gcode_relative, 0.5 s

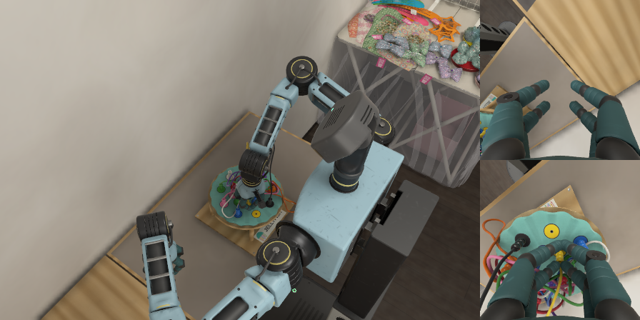R 322 -6 162, 5 -3 -100, 50 86 1, 0, tips 19 -2 131, 19 7 132, -19 8 132, -19 -7 132. L 362 338 230, 0 0 -100, 68 73 0, 30, tips 18 23 131, 19 -23 131, -19 -23 131, -19 23 131. Base. Camera -99 628 1360, 36 -50 -79, -81 -59 0

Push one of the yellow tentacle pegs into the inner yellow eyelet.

T1 G91 G1 X-0.2 Y-0.3 Z4.3 A-0.1 B0.4 C0.0 S0.0
T1 M100 (thumb) 0.0 -5.1 6.5
T1 M100 (index) 0.0 6.1 9.9
T1 M100 (middle) 0.0 5.0 10.4
T1 M100 (ring) 0.0 -6.3 10.5
